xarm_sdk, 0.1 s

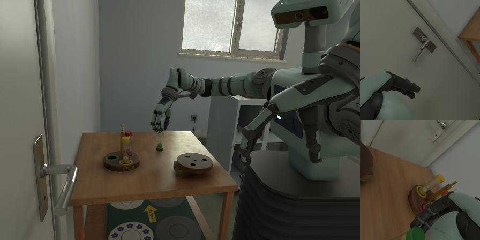R 498 -136 88, 0 0 -100, 66 75 0, 19, tips 13 22 104, 18 52 105, 3 54 105. L 355 434 253, 0 0 -100, -100 0 0, 81, tips 13 10 103, 18 -89 104, 3 -90 105. Base. Camera 526 727 384, -10 -95 -29, -99 9 8
right.set_servo_cartesian([497.7, -135.6, 88.2, -180.0, 0.0, 139.0])
right.set_gripper_position(198)
right.move_thumb(13.0, 21.5, 104.5)
right.move_index(18.1, 51.7, 105.3)
right.move_middle(3.3, 54.0, 105.2)
left.set_servo_cartesian([355.4, 434.2, 253.1, 179.9, -0.1, -90.0])
left.set_gripper_position(850)
left.move_thumb(12.7, 10.3, 103.3)
left.move_index(17.8, -89.0, 104.3)
left.move_middle(3.4, -89.5, 105.3)
base.move(0.0, 0.0, 0.0)

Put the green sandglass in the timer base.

right.set_servo_cartesian([498.3, -135.2, 93.3, -180.0, 0.0, 139.0])
right.set_gripper_position(33)
right.move_thumb(13.0, 29.9, 102.5)
right.move_index(17.0, 46.8, 103.6)
right.move_middle(3.3, 51.6, 104.1)
left.set_servo_cartesian([355.4, 434.4, 253.1, 179.9, -0.1, -90.0])
base.move(0.0, 0.1, 0.0)
